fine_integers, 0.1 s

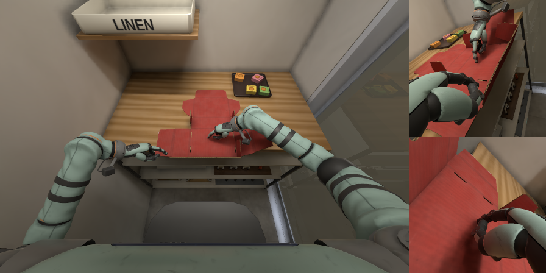R 463 -70 828, 1 5 -100, 28 96 5, 0, tips 27 66 79, 24 92 102, 5 34 53. L 317 193 895, -23 -33 -91, -75 66 -5, 0, tips 28 -66 79, 24 -92 102, 4 -34 54. Base. Head 0 52. Camera 114 1 1389, 54 0 -84, 0 -100 0
46318,-7044,82817,4472,31035,776,0,2741,6581,7928,2397,9224,10195,472,3369,5342,31749,19286,89494,11257,-25292,2953,0,2792,-6581,7895,2419,-9188,10174,439,-3357,5412,0,0,0,4,9076

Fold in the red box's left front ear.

46237,-7018,81757,4502,31018,786,0,2768,6598,7978,2407,9307,10161,475,3372,5348,29186,19403,86205,12129,-23909,3203,0,2823,-6623,7970,2441,-9163,10168,439,-3355,5422,10,0,0,8,9075
